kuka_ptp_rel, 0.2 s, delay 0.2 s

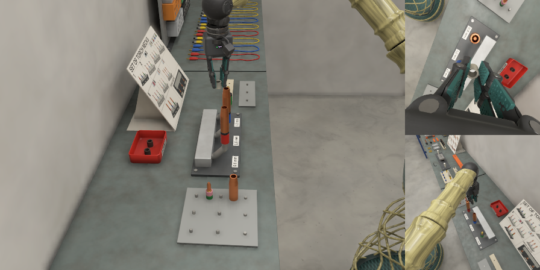R joints 143 38 44 97 -52 -80 -56, 740 -249 297, 1 1 -100, 100 8 1, 18. Torso joints 532. Base. Camera 825 869 879, -2 -82 -58, -100 6 -5

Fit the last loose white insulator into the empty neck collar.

PTP_REL {A1 1.91, A2 4.94, A3 -1.89, A4 1.23, A5 -2.49, A6 -1.59, A7 -4.25}
GRIP(12.7)
